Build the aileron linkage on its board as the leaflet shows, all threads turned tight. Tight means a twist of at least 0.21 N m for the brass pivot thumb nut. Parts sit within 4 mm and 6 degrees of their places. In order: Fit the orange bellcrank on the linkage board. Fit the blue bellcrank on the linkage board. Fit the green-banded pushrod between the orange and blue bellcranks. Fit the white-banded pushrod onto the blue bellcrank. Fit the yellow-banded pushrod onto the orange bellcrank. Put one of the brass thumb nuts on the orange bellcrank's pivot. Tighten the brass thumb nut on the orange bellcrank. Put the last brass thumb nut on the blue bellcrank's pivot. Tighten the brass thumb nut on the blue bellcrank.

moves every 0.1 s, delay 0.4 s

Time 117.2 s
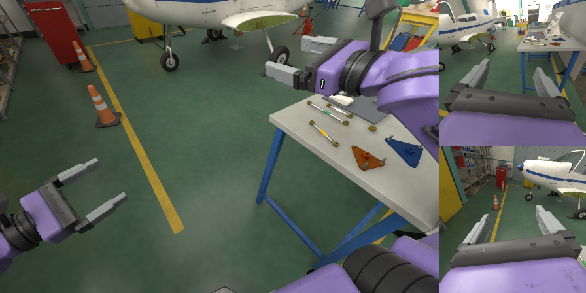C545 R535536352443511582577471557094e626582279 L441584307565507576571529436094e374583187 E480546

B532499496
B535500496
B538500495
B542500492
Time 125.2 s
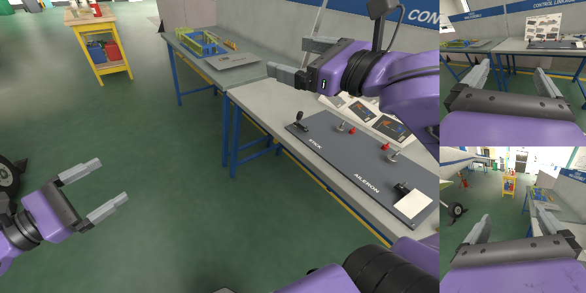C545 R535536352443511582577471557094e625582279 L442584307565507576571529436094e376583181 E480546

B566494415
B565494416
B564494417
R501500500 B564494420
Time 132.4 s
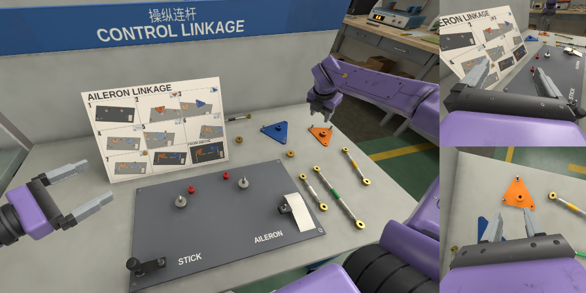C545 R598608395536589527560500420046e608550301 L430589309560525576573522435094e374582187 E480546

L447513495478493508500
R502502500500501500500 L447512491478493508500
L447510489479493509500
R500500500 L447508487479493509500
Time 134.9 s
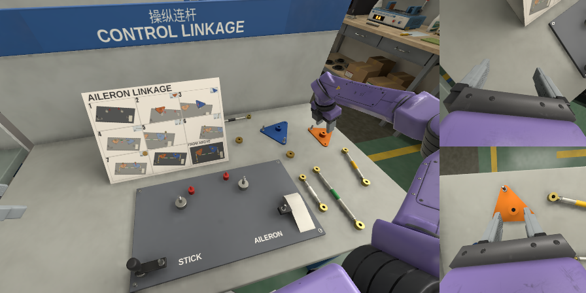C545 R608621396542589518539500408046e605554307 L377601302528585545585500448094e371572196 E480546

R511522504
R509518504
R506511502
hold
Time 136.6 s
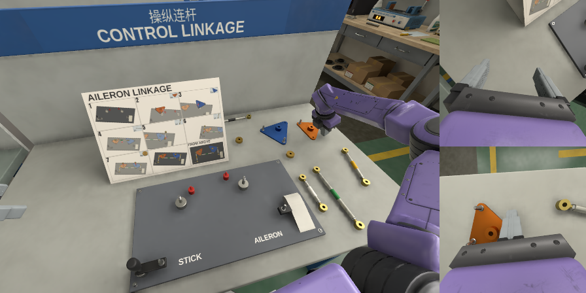C545 R614632398542589518539500408012e604559309 L377601302528585545585500448094e371572196 E480546

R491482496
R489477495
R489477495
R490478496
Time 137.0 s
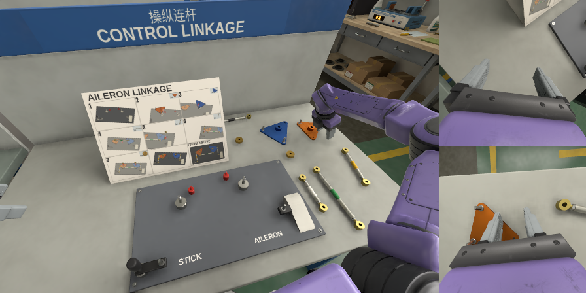C545 R613632398542589518539500408046e604559309 L377601302528585545585500448094e371572196 E480546

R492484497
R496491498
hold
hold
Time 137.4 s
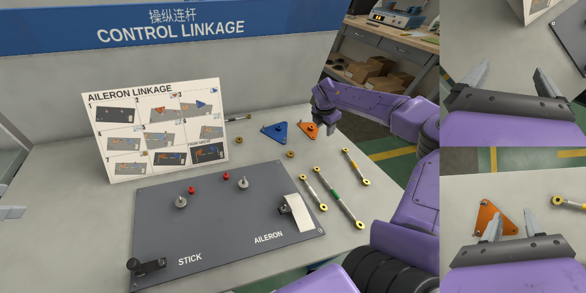C545 R610625397542589518539500408046e605556307 L377601302528585545585500448094e371572196 E480546

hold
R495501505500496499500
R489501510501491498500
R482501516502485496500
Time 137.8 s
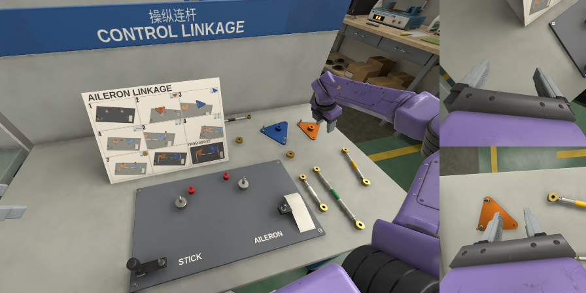C545 R608621396542589518539500408046e605554306 L377601302528585545585500448094e371572196 E480546

R478500520502481496500
R479500519502482496500
R484501516502485497500
R493507512502491498500
R501513510
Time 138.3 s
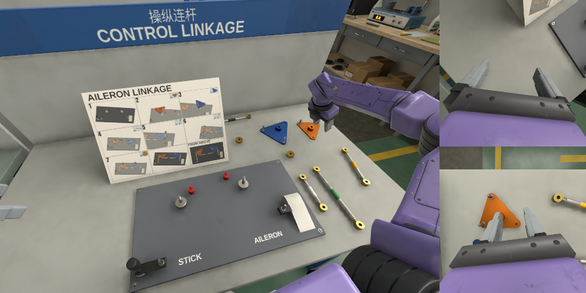C545 R605621399542588522547500412046e603554308 L377601302528585545585500448094e371572196 E480546

R508519509
R511523509
R511522508
R509518506
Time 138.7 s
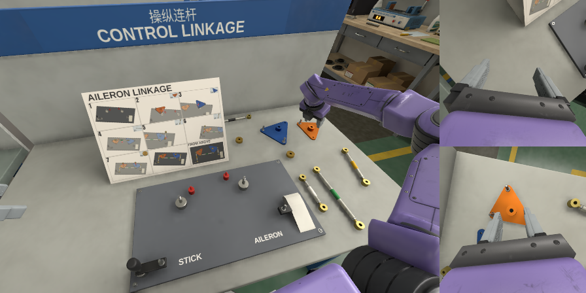C545 R599622405540586532563499422046e601555310 L377601302528585545585500448094e371572196 E480546

R505511504
hold
hold
R500500500500499500460
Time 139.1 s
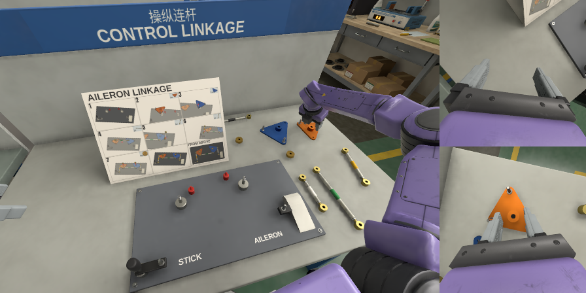C545 R602629408540586532563499423046e600558312 L377601302528585545585500448094e371572196 E480546

R500500500500499500460
R500500500500500500460
R500500500500500500490
R500499500500500500490
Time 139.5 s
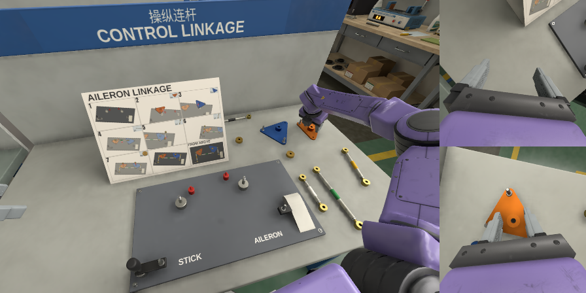C545 R604632409540586532563499423046e599559313 L377601302528585545585500448094e371572196 E480546

R500499500500500500490
hold
hold
hold
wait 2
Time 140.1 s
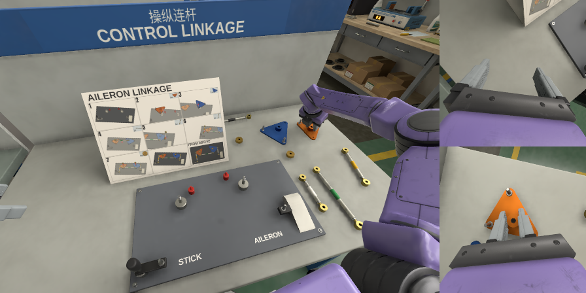C545 R604632409540586533564499423025e599559313 L377601302528585545585500448094e371572196 E480546

hold
R500499499
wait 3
R500485500
R498472498500499500500
R488465492500493501500
R476469484500486500500
R466478479500481500500
R461488476500478500500
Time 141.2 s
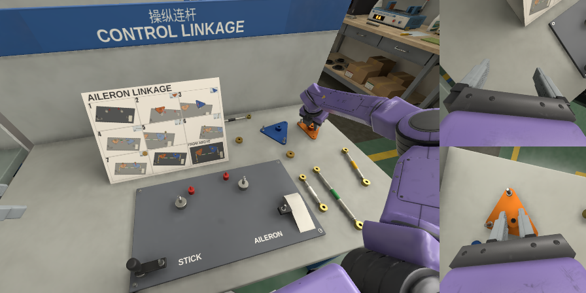C546 R604630409540586533564499423025e599559313 L377601302528585545585500448094e371572196 E480546

R459494475500477500500
R458497475500477500500
R458497474500477500500
R458496474500476500500
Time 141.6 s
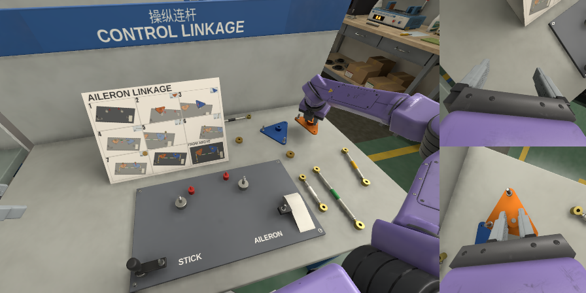C545 R596620404534586539576500434025e605555307 L377601302528585545585500448094e371572196 E480546

R458496474500476500500
R458496474500476501500
R458497474500477501500
R458497473500477500500
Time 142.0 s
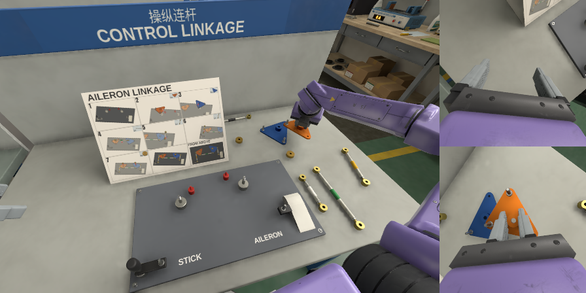C545 R581618395522585547591499458025e612557300 L377601302528585545585500448094e371572196 E480546

R458496473500477500500e507516494
R458496473500476500500e506515495
R459496473500476500500e504510496
R459496472500477500500
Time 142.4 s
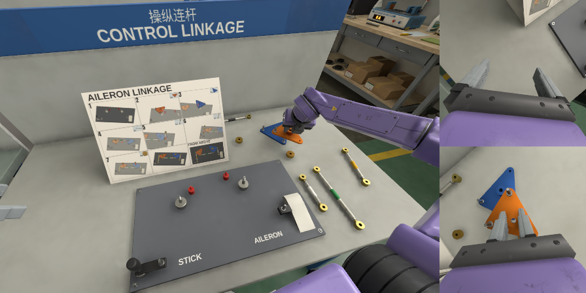C545 R567617386508585552599500485025e617561295 L377601302528585545585500448094e371572196 E480546

R459496472500477500500
R459496472499477500500
R459497472499476500500
R459497472500476501500
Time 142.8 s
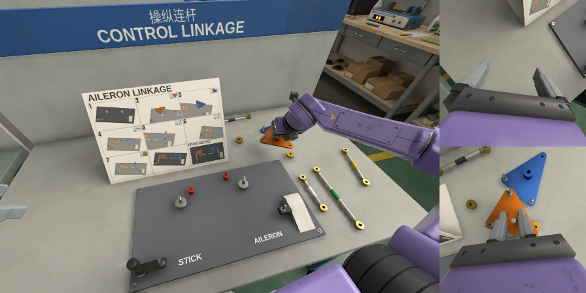C545 R552616376494585552599499514025e619566293 L377601302528585545585500448094e371572196 E480546

R458497471500476501500
R458496471500477501500
R459496471500477500500
R459496471500477500500
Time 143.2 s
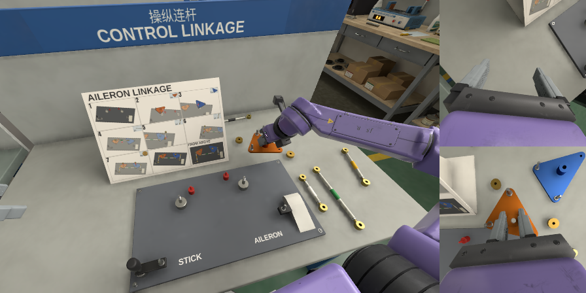C545 R538615367480586548591499540025e619564293 L377601302528585545585500448094e371572196 E480546

R459496471499476500500
R459496471499476501500
R459496471500476501500
R460496470500477501500
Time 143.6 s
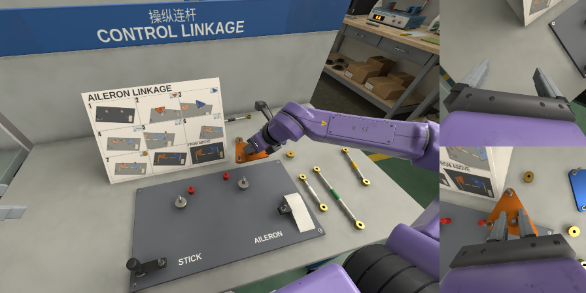C545 R524614356467585541577499564025e616560295 L377601302528585545585500448094e371572196 E480546

R460496470500477500500
R460496470500477500500
R460496470500476500500
R460496470500476501500
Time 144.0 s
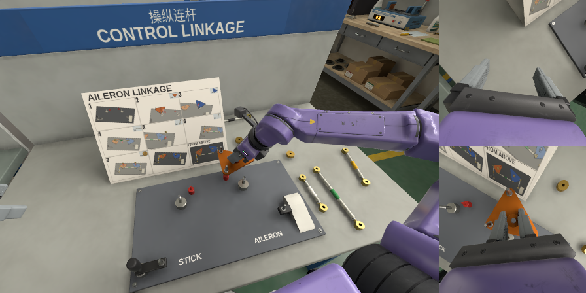C545 R510612346457585529555499583025e611554299 L377601302528585545585500448094e371572196 E480546

R460496470499476501500
R460496470499477501500
R460496470499477501500
R460495470500477501500
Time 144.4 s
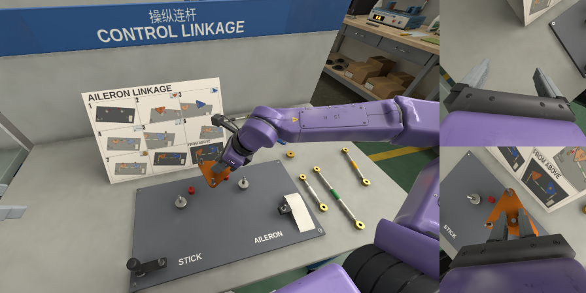C545 R496611336451586517530498595025e603548304 L377601302528585545585500448094e371572196 E480546

R461495470500476500500
R463497472500477500500
R471506478500483500500
R481514485499489501500
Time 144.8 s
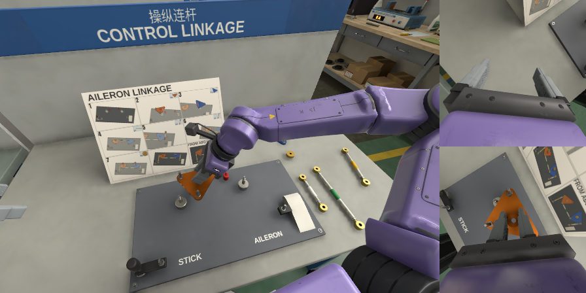C545 R482610325448586502502499600025e593544311 L377601302527585545585500448094e371572196 E480546

R491513493
hold
R499501500
hold
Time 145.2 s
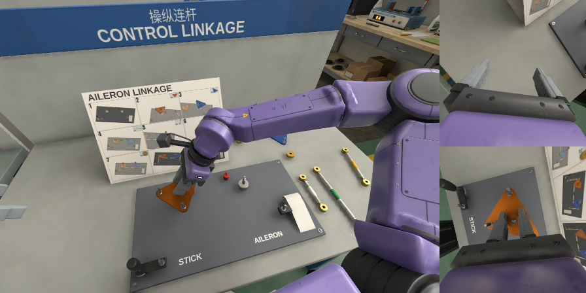C545 R471611316450586490478499597025e581543316 L377601302528585545585500448094e371572196 E480546

hold
hold
hold
R501500500
